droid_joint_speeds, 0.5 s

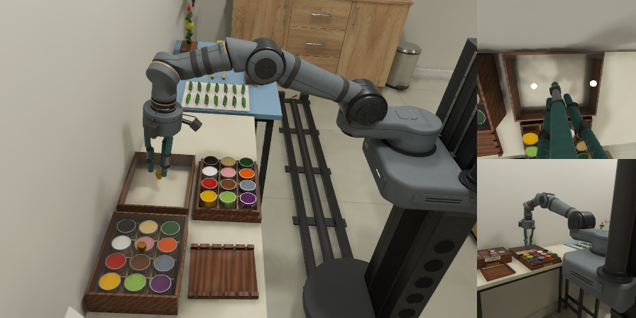R joints -2 -2 62 46 -23 79 -61, 745 37 83, 9 0 -100, 67 -74 6, 32. Torso joints 733. Base. Camera 564 937 802, -4 -80 -60, -100 -1 7

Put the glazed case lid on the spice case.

[0.00, 0.00, 0.06, 0.03, 0.04, -0.12, 0.04, 0.75, 0.000, 0.000, 0.000, 0.000]
